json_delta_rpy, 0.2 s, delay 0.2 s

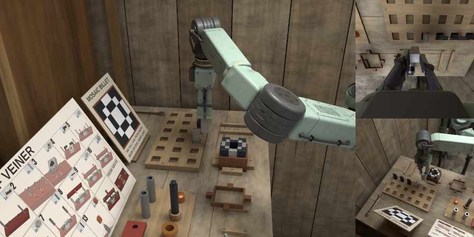R 657 -97 156, 1 0 -100, -1 -100 0, 24. Base. Camera 541 889 675, 18 -86 -48, -98 -18 -4

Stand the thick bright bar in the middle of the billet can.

{"arm": {"position": {"x": -28.4, "y": 13.2, "z": -2.3}, "grip": 0.00}}
